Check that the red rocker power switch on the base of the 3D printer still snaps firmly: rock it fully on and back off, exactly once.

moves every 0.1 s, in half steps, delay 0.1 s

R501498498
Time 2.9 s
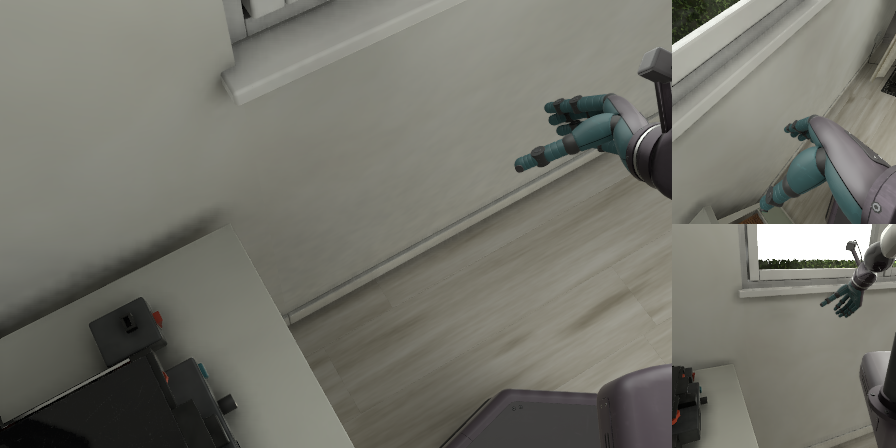C568 R559671346427567516549534580096t515488623i521606624m504606625r487607622l472604602e618567261

Rt507504501i500503499m500501500
Rt537527501i501509496m500509499r500504499
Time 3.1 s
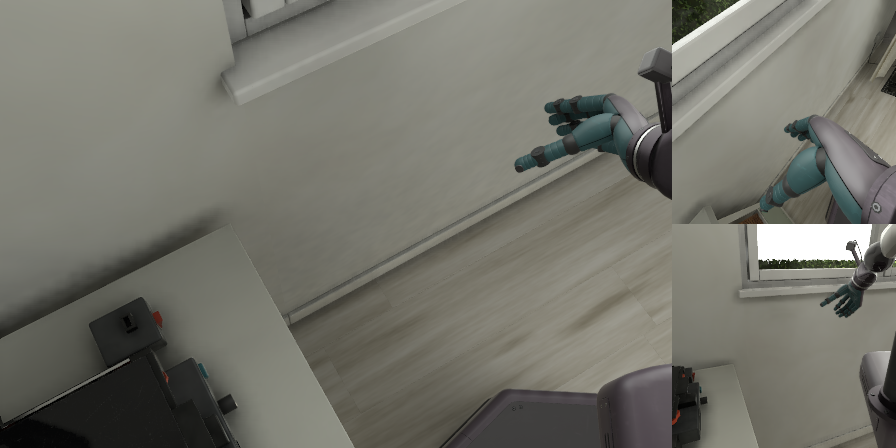C568 R559671346427567516549534580096t516489623i521606624m504606625r487607622l472604602e618567261

R503500500t558557487i503525486m500522495r499513495l497504497
Rt551582467i505531479m500539482r497528485l494509493
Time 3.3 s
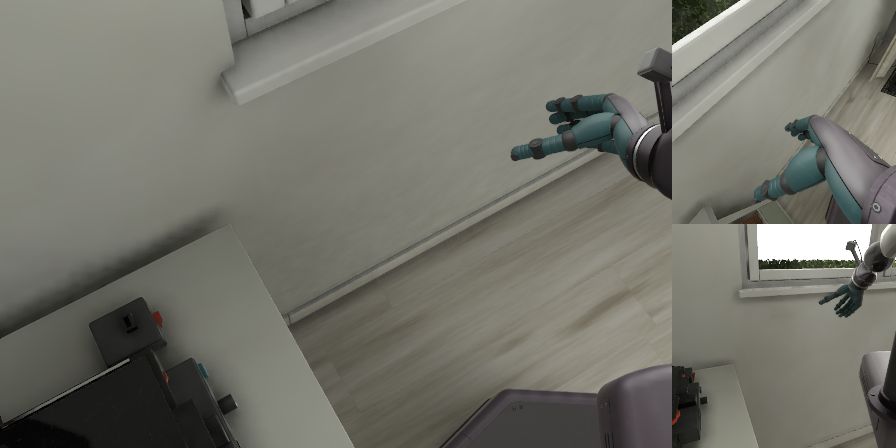C568 R559671346427567516549534580095t538501625i522610622m504612625r487609621l472604602e618567261

Rt511588453i505530475m500536479r495531480l490516486
Rt486563463i503515485l491516485
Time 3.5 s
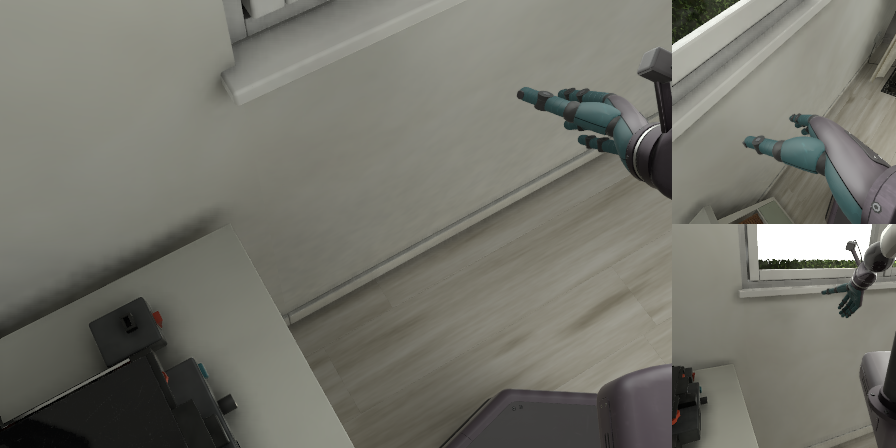C568 R559671346427567516549534580056t579569596i526637605m504644611r485633609l467611598e618567261

Ri501504496m501508493r498509492l494508492
Rt490509495i499498502m501499500l497503497
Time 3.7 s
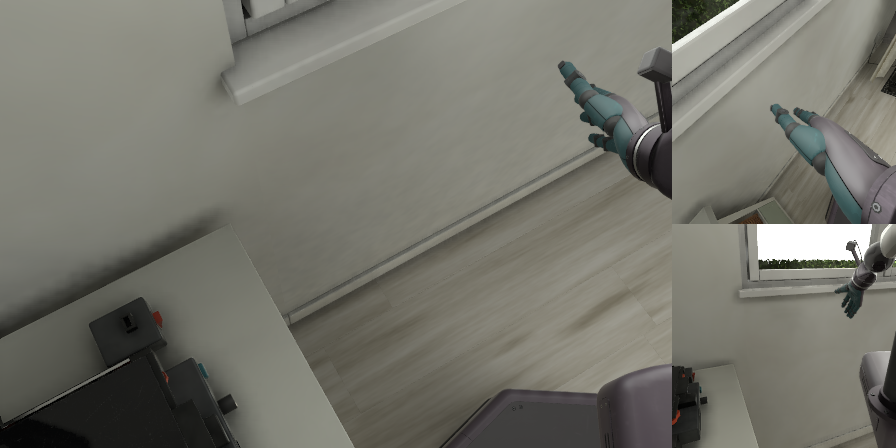C568 R559671346427567516549534580035t566596579i526640601m504651604r483641601l463618591e618567261

Rt495494506i493476518m500477515r501488509l499499500
Rt492479512i490442527m499425517r503448520l502477512
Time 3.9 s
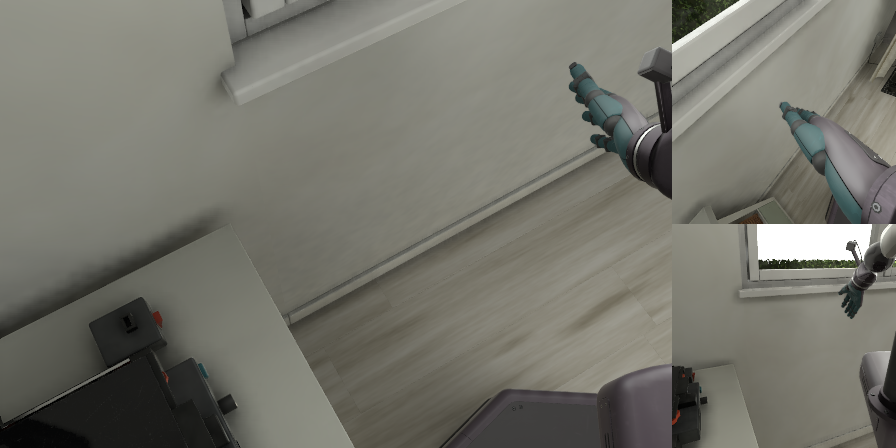C568 R559671346427567516549534580026t559599578i524635606m505646609r483640603l461618591e618567261

Rt482465511i492420520m501400482r506409497l511437506
Rt470456500i498435507m502421455r506415459l515425477
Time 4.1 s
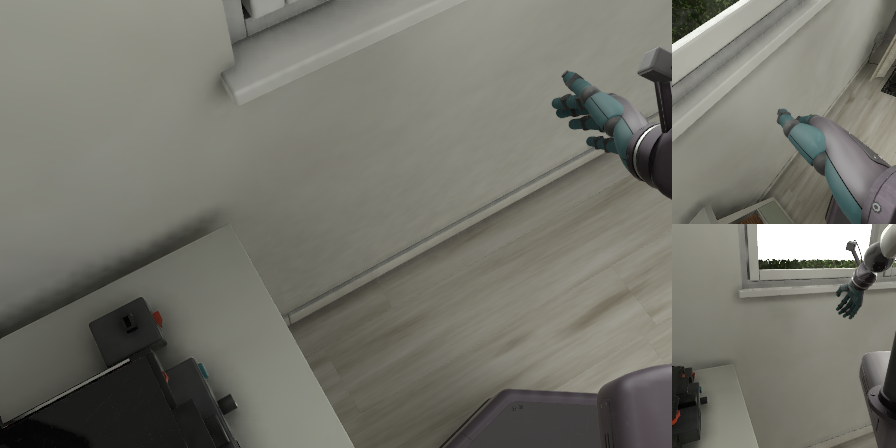C568 R559671346427567516549534580000t551582588i516588628m504579620r486589620l466591605e618567261

Rt472463495i500464498m503465455r504451450l512447458
Rt481478494i501487497
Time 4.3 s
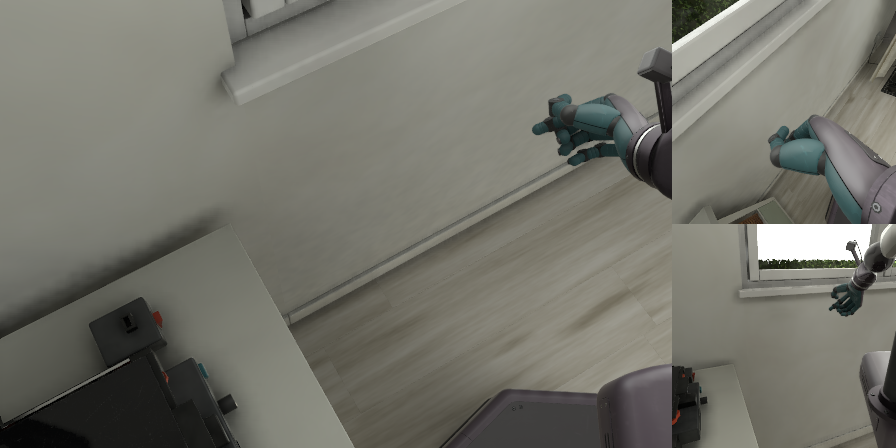C568 R559671346427567516549534580000t532555585i517555627m506545580r489541579l475540577e618567261

Rt491490496i500497499m500499494
Ri501496499r500500494l501500495
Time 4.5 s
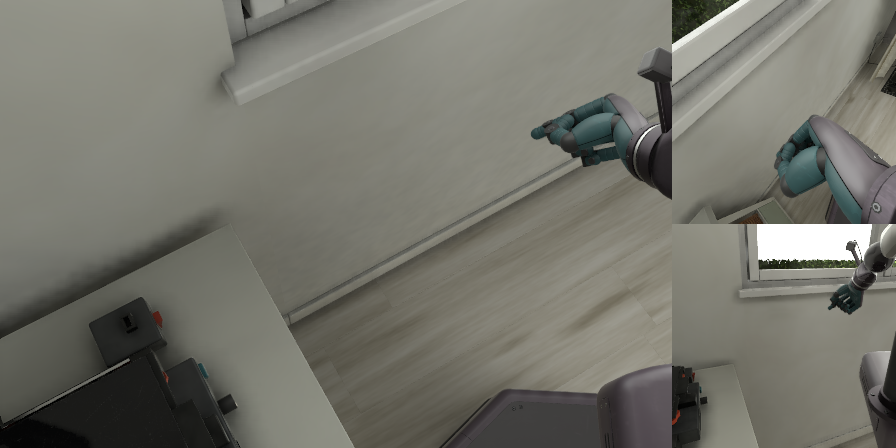C568 R559671346427567516549534580000t524546584i517551625m506544575r490540570l478538563e618567261

R491502496500496500500t498499498m500500499r500500496l500501496
R472508491500488497500t499499498i500498499
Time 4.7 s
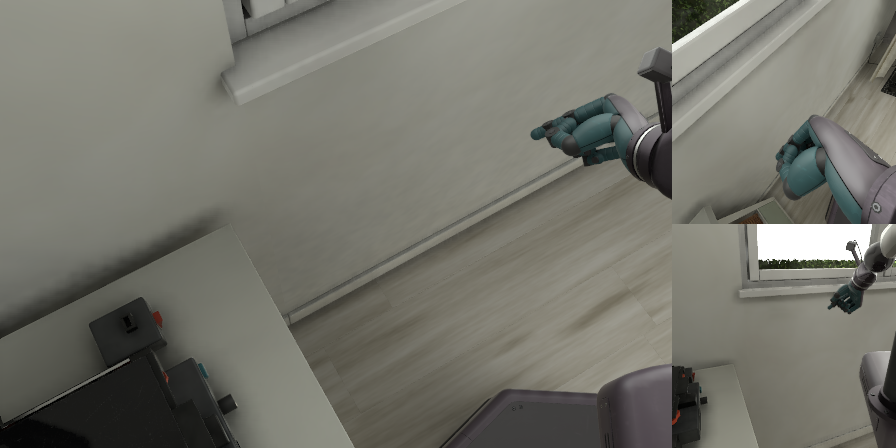C568 R559671346427567515549534580000t523545582i517549625m506544575r490540567l478538561e618567261

R444520485500476497500t499499498
R417530477501466496500
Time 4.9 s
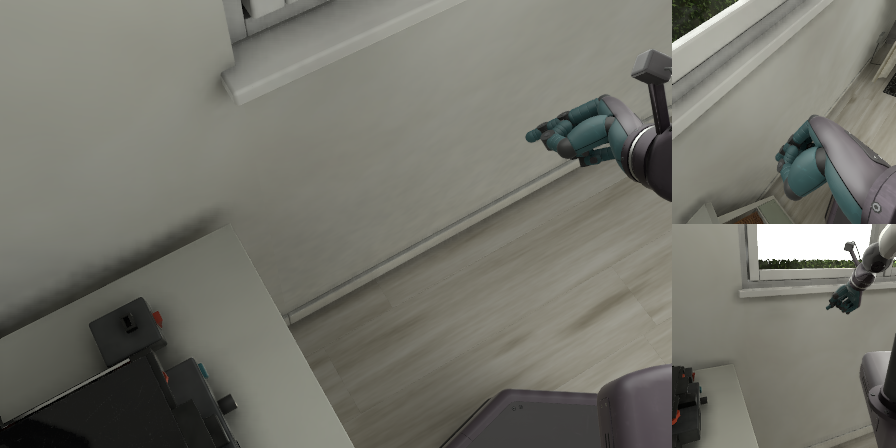C568 R555672345427568512545534583000t522544581i517548624m506544575r490540566l478539560e616568262

R395540470501458496500i500499500
R380546466504452495500t499500500i500500501
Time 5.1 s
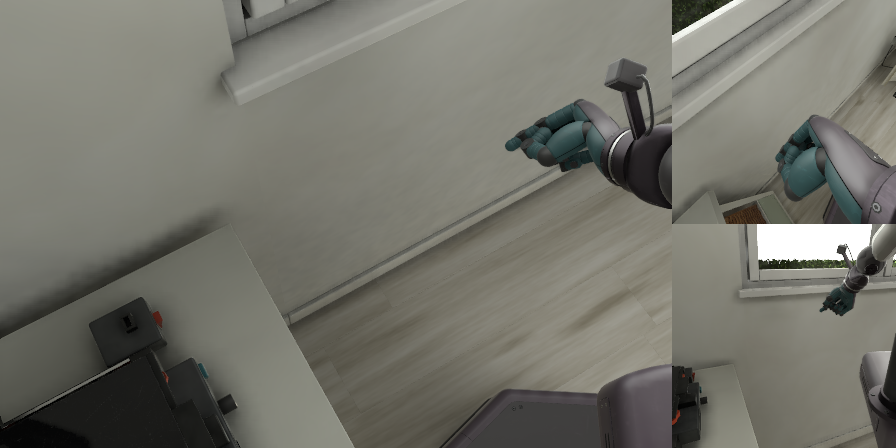C568 R548675343427568504536533587000t522544580i517548624m506544575r490540566l478539560e610568266

R371552464508450496500
R366554461510450497500
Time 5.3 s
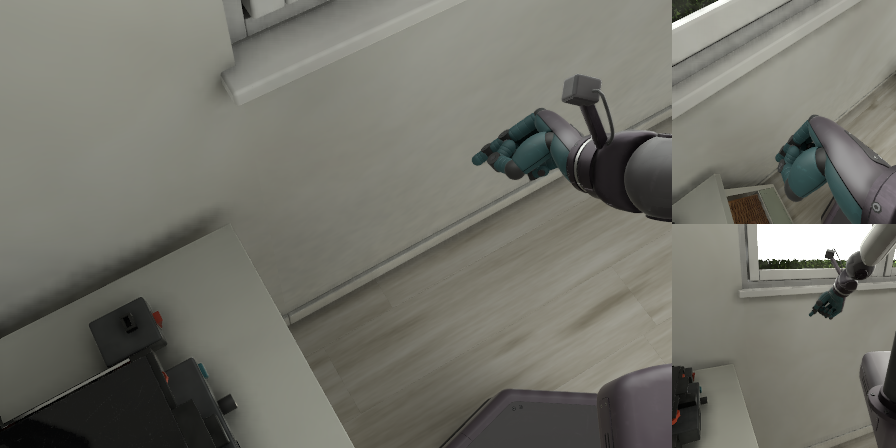C568 R538679340428569495525532591000t521544580i517547624m506544575r490540566l478539560e602569269

R365554459514450498500
R365554459516452499500e364550499
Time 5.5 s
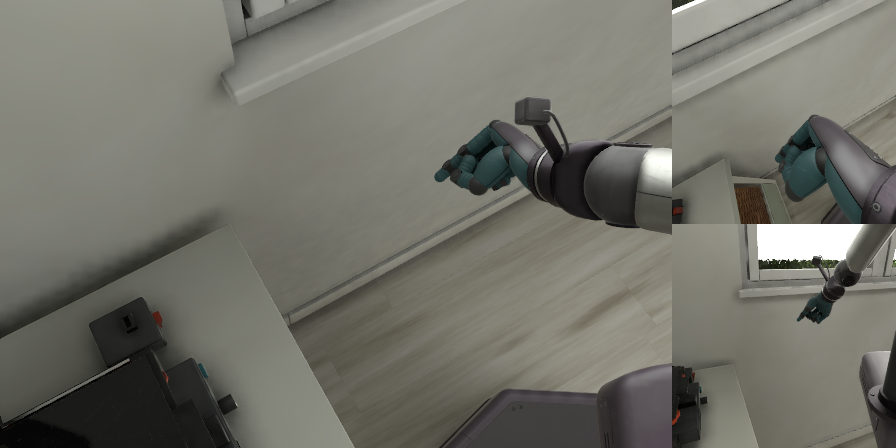C568 R527684337430570488512529595000t521544580i517547624m506544575r490540566l478539560e592572270

R368556459519454502500
R366556458520456503500
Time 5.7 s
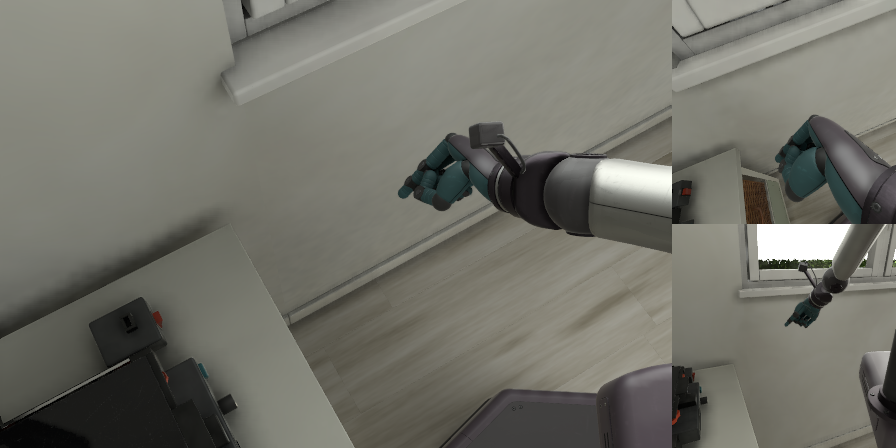C568 R516688333432571482500525597000t521544580i518547624m506544575r490540566l478539560e581576270

R367558456524458505500
R368560455525460507500e370590459
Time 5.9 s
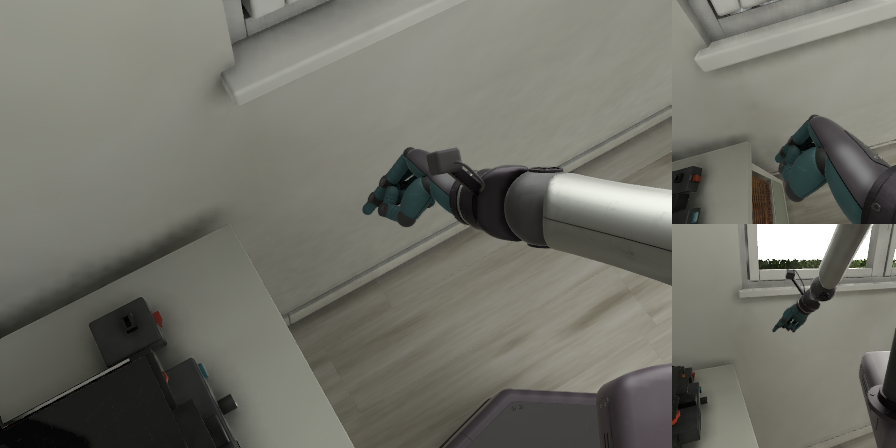C568 R506693330434571478488519597000t521544580i518547624m506544575r490540566l478539560e571582268

R370562453527464508500e375600447
R371564451530466510500e382610437
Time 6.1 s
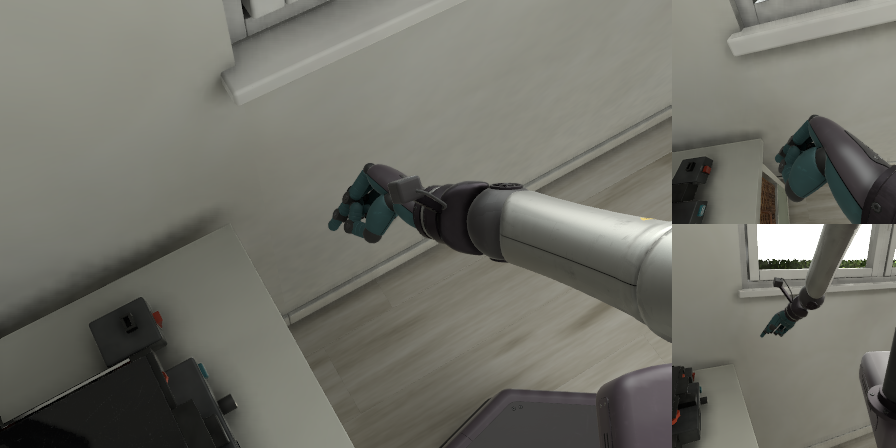C568 R496698327435572476478512597000t521544580i518547624m506544575r490540566l478539560e561589265

R372564453531470512500e391620432
R374568451534472511500e402630425
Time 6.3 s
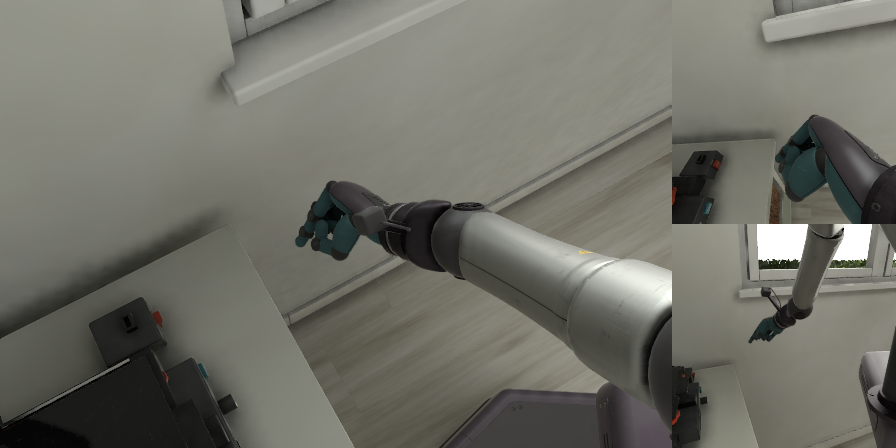C568 R485703323435572476469504595000t521544580i518547624m506544575r490540566l478539560e552598260

R375570450536474512500
R376572448536478512500e428632440
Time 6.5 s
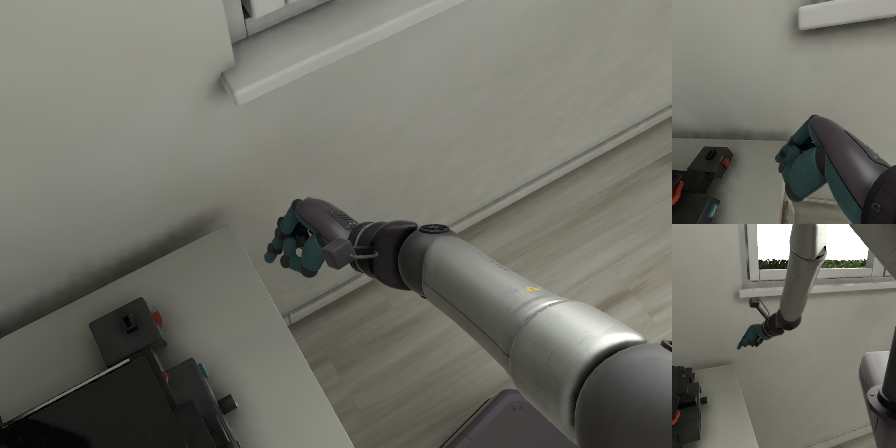C568 R475708319435572478462494592000t521544580i518547624m506544575r490540566l478539560e545608254

R385570450536482512500e444618457
R400566453533486513500e457602477
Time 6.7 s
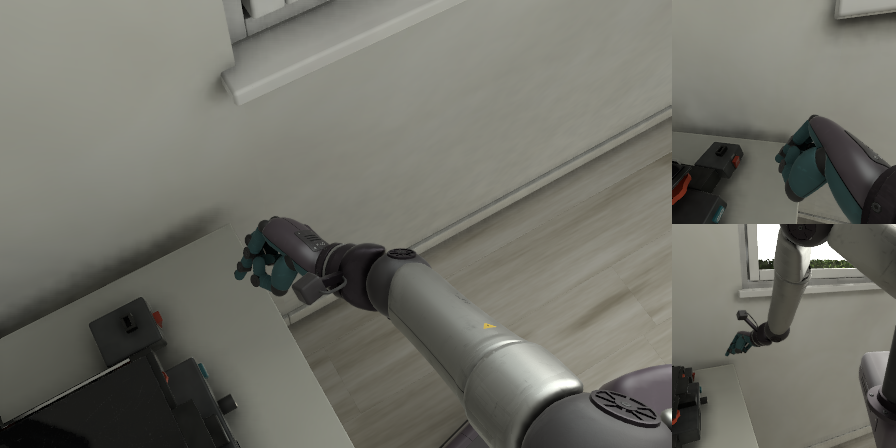C568 R466714315433572481457484589000t521544580i518547624m506544575r490540566l478539560e540618250

R421558462527490511500e469582488
R441546472521494509500e477562497
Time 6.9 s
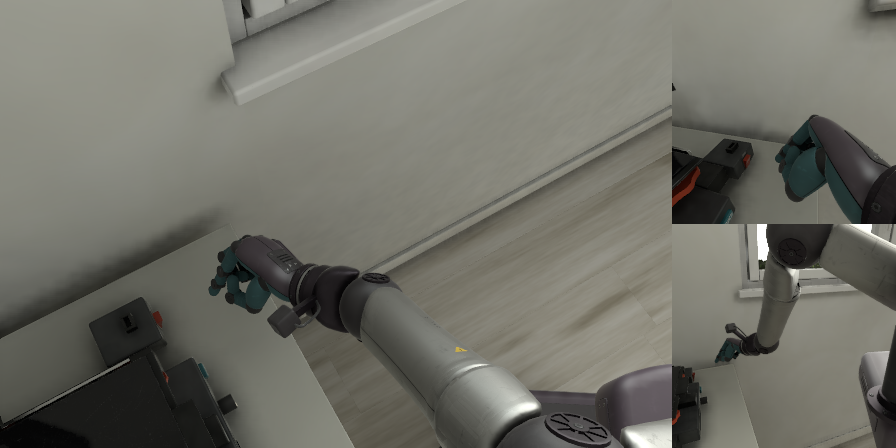C568 R458719312432572485455475586000t521544580i518547624m506544575r490540566l478539560e537624249

R460532480515498507500e486542499
R476518489e491528498
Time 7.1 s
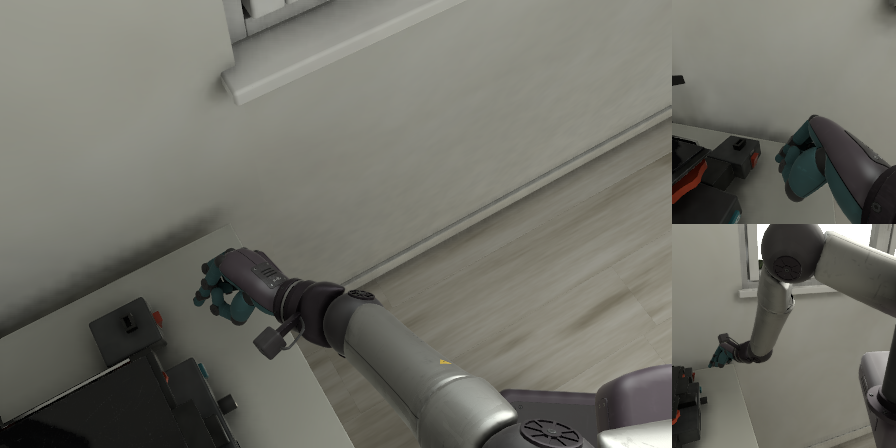C568 R454722310431571488454470584000t521544580i518547624m506544575r490540566l478539560e536628249

hold
hold
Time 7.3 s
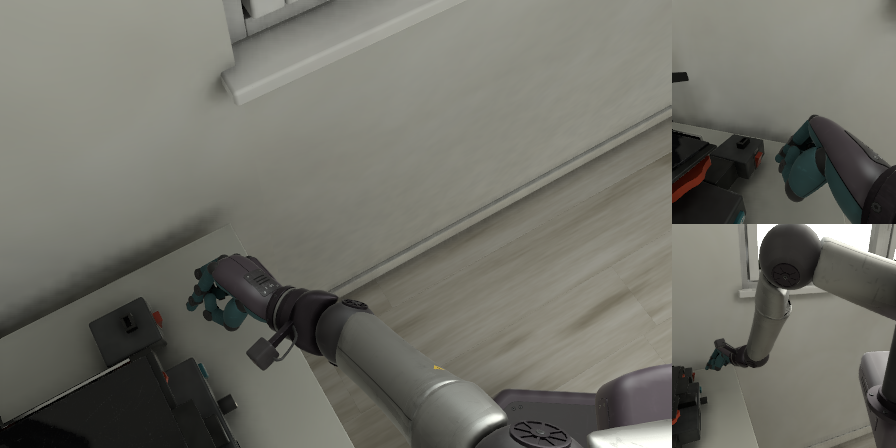C568 R453723310430571489455468583000t521544580i518547624m506544575r490540566l478539560e536630248

R498500499
hold
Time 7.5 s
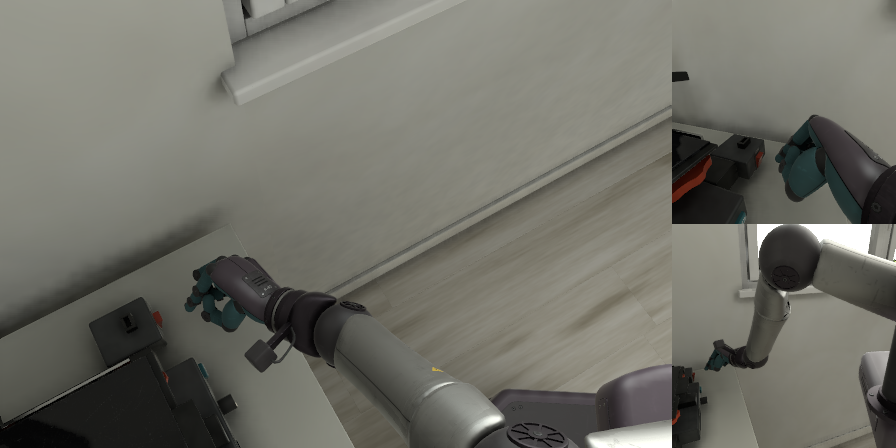C568 R453723310430571489455468583000t521544580i518547624m506544575r490540566l478539560e536630248

hold
hold
R503498500
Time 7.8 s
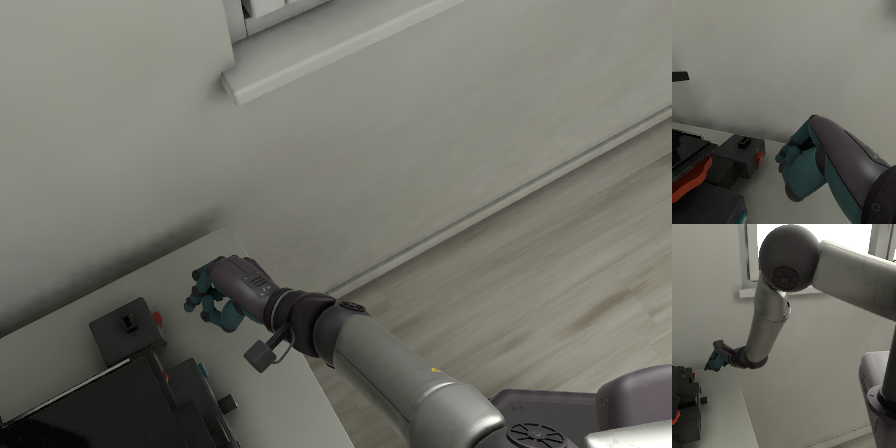C568 R452723310430570489455468583000t521544580i518547624m506544575r490540566l478539560e535630248

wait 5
R503496500
hold
hold
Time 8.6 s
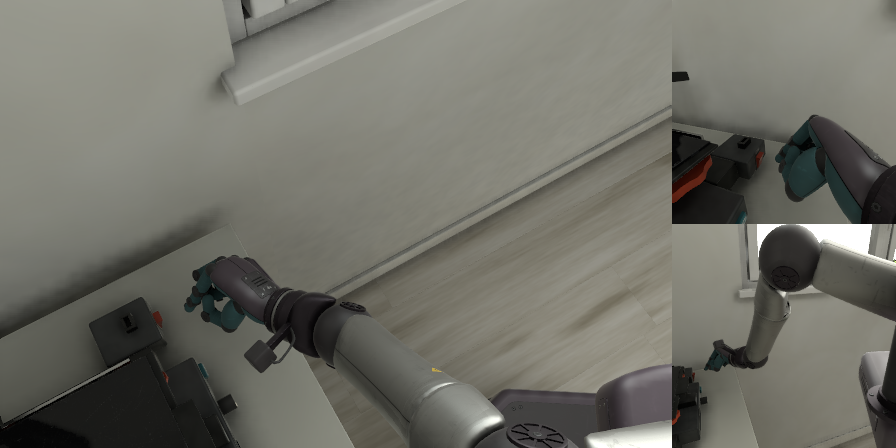C568 R453723310430570489455468583000t521544580i518547624m506544575r490540566l478539560e536630248

R503498500
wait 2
R482514501
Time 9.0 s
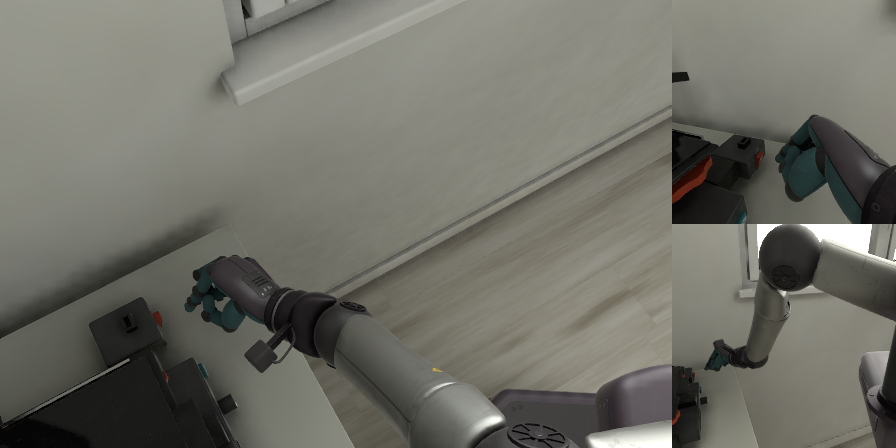C568 R453723310430570489455468583000t521544580i518547624m506544575r490540566l478539560e536630248

R464526500
R452530496
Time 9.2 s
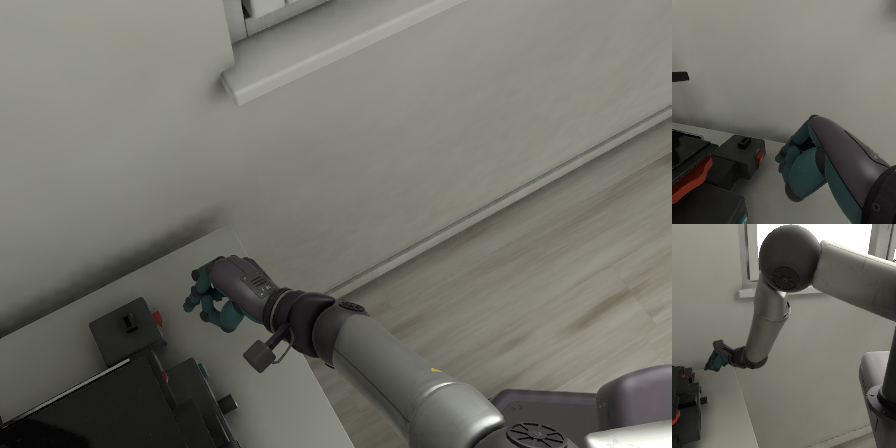C568 R450725310430570489455468583000t521544580i518547624m506544575r490540566l478539560e535632249

R455524493
R463512489
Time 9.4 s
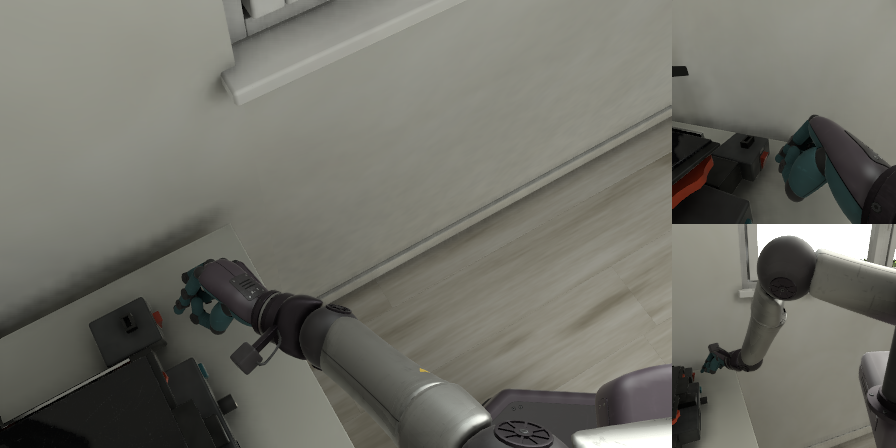C568 R446727309430570489455468583000t521544580i518547624m506544575r490540566l478539560e534635249

R471506488
R477498487
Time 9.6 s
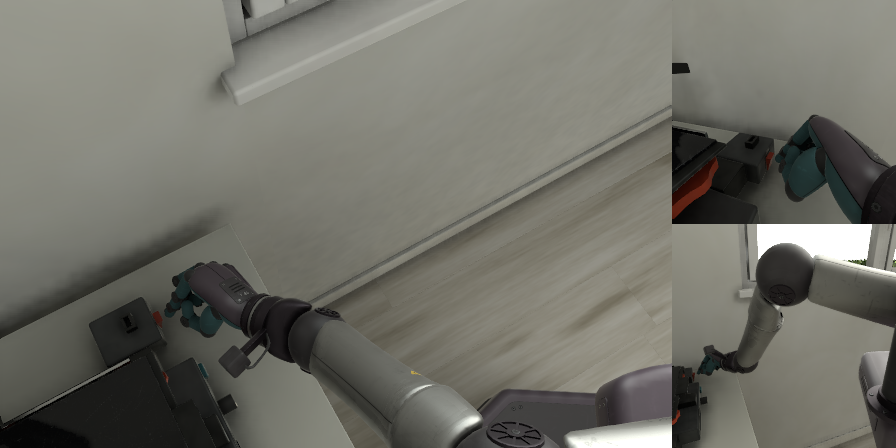C568 R444728309430570489455468583000t521544580i518547624m506544575r490540566l478539560e534637249

R481496488
R483494487
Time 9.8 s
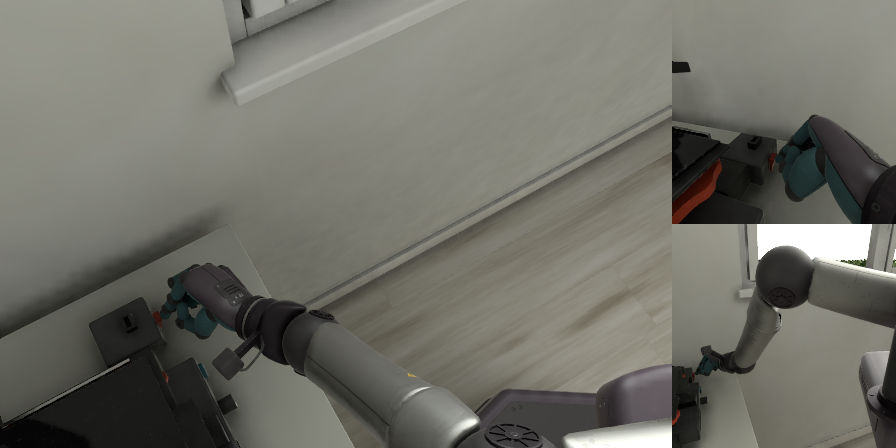C568 R443728308430571489455468583000t521544580i518546624m506544575r490540566l478539560e534637249

hold
R490498493
